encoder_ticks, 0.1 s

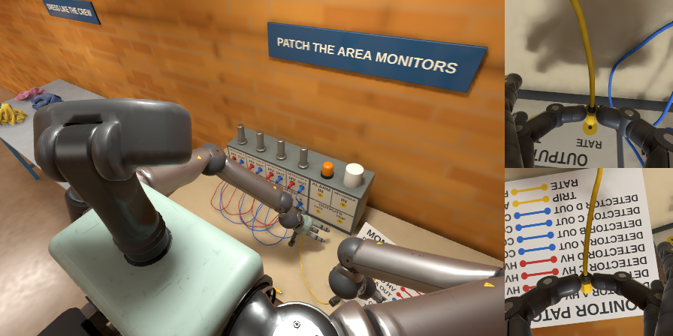R joints 91 47 -127 133 -68 -58 105, 448 -267 231, 56 -16 -82, 34 94 6, 8, tips 0 -17 129, 23 78 145, 0 10 131, -23 77 145. L joints 72 7 -124 70 -31 -34 58, 634 16 71, 55 -7 -83, 5 100 -5, 8, tips 0 16 130, 23 -77 146, 0 -10 131, -23 -77 146. Torso joints 928. Base. Camera -14 -278 1071, 56 48 -68, 59 -80 -9
3085,2584,604,3563,1280,1384,3244,8,0,-17,129,23,78,145,0,10,131,-23,77,145,2870,2128,637,2843,1700,1667,2702,8,0,16,130,23,-77,146,0,-10,131,-23,-77,146,928,0,0,2048

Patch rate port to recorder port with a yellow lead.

3039,2548,602,3537,1289,1350,3262,0,0,-8,123,23,78,145,0,-3,124,-23,77,145,2846,2099,635,2746,1727,1717,2664,0,0,2,121,23,-78,145,0,11,117,-23,-78,145,928,0,0,2048
